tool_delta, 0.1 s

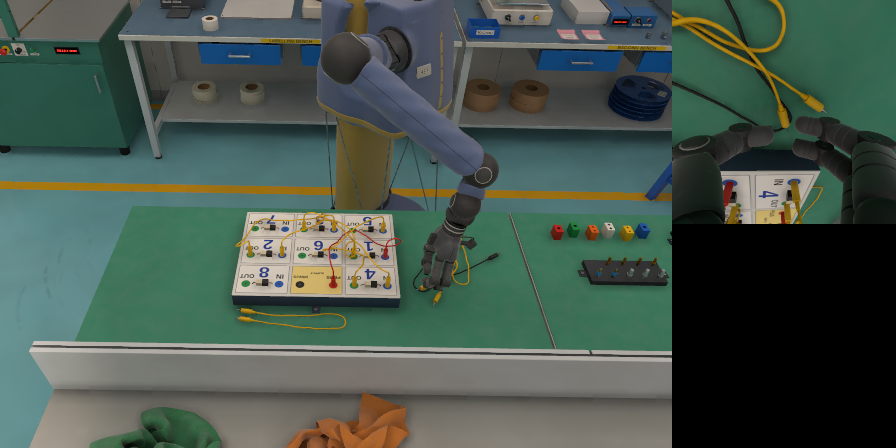R 278 1152 1008, -25 96 -11, 6 -10 -99, 23, tips 0 -23 158, 15 22 160, -15 21 160. Base. Camera 1194, 1 68 73, 100 -2 0

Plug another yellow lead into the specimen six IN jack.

R501500503500500501499t500499500i500500500m500500500 B500500500
